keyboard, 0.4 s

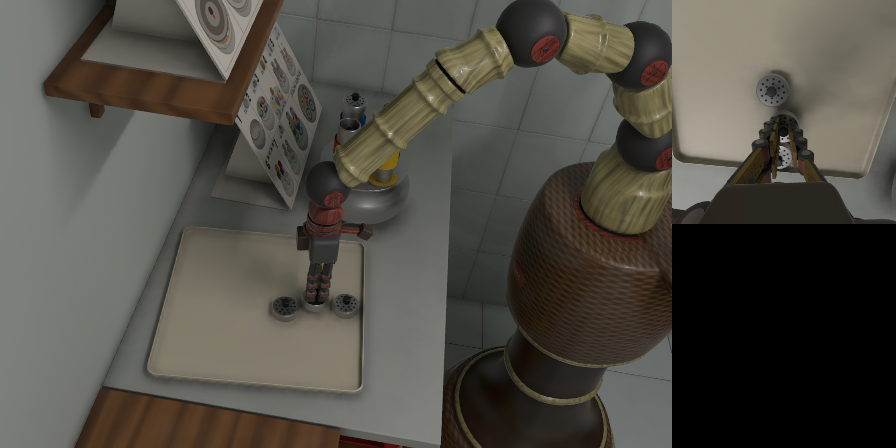R 64 1116 970, 0 100 0, -11 0 99, 13. Camera 1168, 6 69 72, 100 -9 0

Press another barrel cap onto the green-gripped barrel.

> d14 r52 w40 e1 x13
